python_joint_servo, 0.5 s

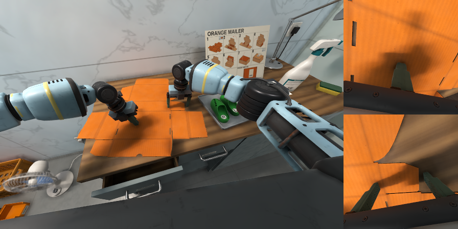R joints 104 12 -87 52 85 -84 40, 632 -110 16, -2 6 -100, -2 -100 -6, 100. L joints -67 146 74 89 103 -59 45, 537 121 17, -2 -32 -95, -8 -94 32, 0. Torso joints 431. Base. Head -8 50. Camera 176 -10 483, 64 -9 -77, -14 -99 0
right.servo_j([1.816, 0.216, -1.518, 0.905, 1.488, -1.461, 0.702])
right.gripper.move(0.100)
left.servo_j([-1.161, 2.552, 1.289, 1.555, 1.797, -1.034, 0.792])
left.gripper.move(0.000)
torso.move(0.431)
base.move(0.000, 0.000, 0.000)
head.move(-0.139, 0.872)

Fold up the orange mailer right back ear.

right.servo_j([1.811, 0.194, -1.517, 0.901, 1.484, -1.464, 0.742])
left.servo_j([-1.167, 2.555, 1.287, 1.550, 1.798, -1.032, 0.788])
